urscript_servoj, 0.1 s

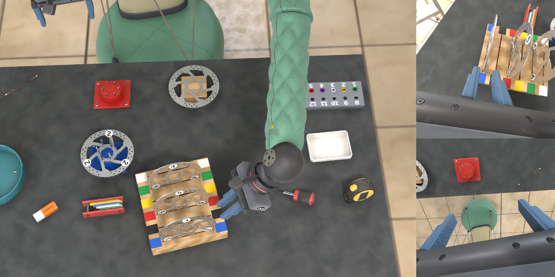R joints 104 58 -88 126 -76 97 -110, 598 -233 1083, 0 0 -100, 0 -100 0, 110. L joints 96 9 -123 30 -19 67 97, 1121 60 943, 8 -64 -77, -100 -7 -4, 22. Torso joints 597. Camera 1709 -44 2391, -47 6 -88, 18 98 -3
servoj([1.8215, 1.0110, -1.5275, 2.2064, -1.3197, 1.6945, -1.9278]) # right
rq_move(0) # right
servoj([1.6742, 0.1654, -2.1423, 0.5236, -0.3365, 1.1689, 1.6985]) # left
rq_move(205) # left
set_torso([0.597])

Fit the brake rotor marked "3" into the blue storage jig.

servoj([1.8210, 1.0108, -1.5276, 2.2056, -1.3199, 1.6943, -1.9287]) # right
servoj([1.6412, 0.1260, -2.1387, 0.4689, -0.3393, 1.1788, 1.6976]) # left
